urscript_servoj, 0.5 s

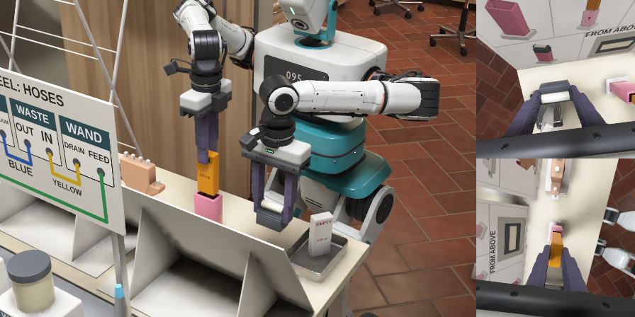R joints 126 -4 -114 54 -46 92 -47, 502 26 213, 0 0 -100, -99 -14 0, 22. L joints 119 34 -108 71 -67 97 -138, 540 245 183, 0 0 -100, 13 -99 0, 58. Torso joints 245. Camera 1399 887 927, -66 -56 -50, -66 76 1
servoj([2.2047, -0.0744, -1.9964, 0.9470, -0.7988, 1.6090, -0.8124]) # right
rq_move(211) # right
servoj([2.0817, 0.5973, -1.8767, 1.2440, -1.1730, 1.6989, -2.4026]) # left
rq_move(140) # left
set_torso([0.245])

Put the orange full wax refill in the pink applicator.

servoj([2.1856, -0.0676, -2.0034, 0.9787, -0.8104, 1.5828, -0.7994]) # right
rq_move(255) # right
rq_move(159) # left
